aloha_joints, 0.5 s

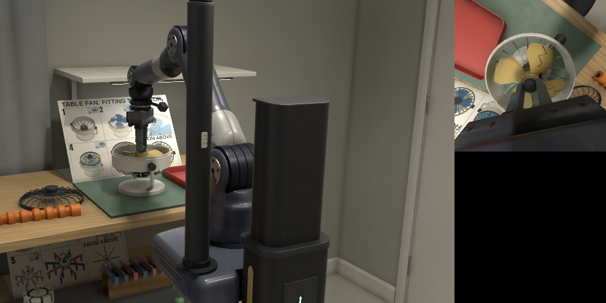R joints -3 46 59 0 75 -47, 618 32 997, 0 0 -100, -77 64 0, 26. Torso joints 508. Base. Camera -1064 634 1416, 85 -46 -24, -47 -88 3
[-0.057, 0.808, 1.027, 0.000, 1.310, -0.815, 0.24, 0.508, 0.000, 0.000, 0.000]

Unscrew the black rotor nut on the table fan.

[-0.058, 0.809, 1.029, 0.002, 1.307, -1.899, 0.00, 0.508, 0.000, 0.000, 0.000]
